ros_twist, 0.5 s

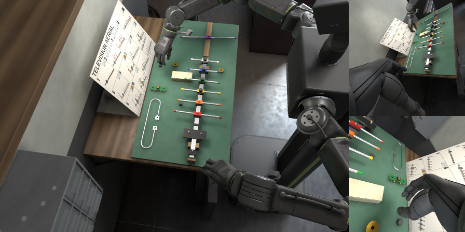R 618 -162 93, -1 0 -100, 45 89 0, 21, tips 13 22 105, 20 56 105, 6 56 105, -9 34 56, -18 33 50. L 344 418 302, 0 0 -100, -70 72 0, 81, tips 13 10 103, 18 -89 104, 3 -90 105, -11 -90 102, -24 -88 86. Base. Camera 419 700 1122, 10 -49 -87, -99 -16 -2

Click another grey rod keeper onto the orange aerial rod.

right_twist: {linear: {x: 0.050, y: -0.042, z: -0.056}, angular: {x: 0.00, y: 0.00, z: -0.08}}
right_gripper: {position: 0.021}
right_thumb: {thumb_x: 0.000, thumb_y: 0.000, thumb_z: 0.000}
right_index: {index_x: 0.000, index_y: 0.000, index_z: 0.000}
right_middle: {middle_x: 0.000, middle_y: 0.000, middle_z: 0.000}
right_ring: {ring_x: 0.000, ring_y: 0.000, ring_z: 0.000}
right_little: {little_x: 0.000, little_y: 0.000, little_z: 0.000}
left_twist: {linear: {x: 0.000, y: 0.000, z: 0.000}, angular: {x: 0.00, y: 0.00, z: 0.00}}
left_gripper: {position: 0.081}
left_thumb: {thumb_x: 0.000, thumb_y: 0.000, thumb_z: 0.000}
left_index: {index_x: 0.000, index_y: 0.000, index_z: 0.000}
left_middle: {middle_x: 0.000, middle_y: 0.000, middle_z: 0.000}
left_ring: {ring_x: 0.000, ring_y: 0.000, ring_z: 0.000}
left_little: {little_x: 0.000, little_y: 0.000, little_z: 0.000}
cmd_vel: {linear: {x: 0.000, y: 0.000}, angular: {z: 0.000}}
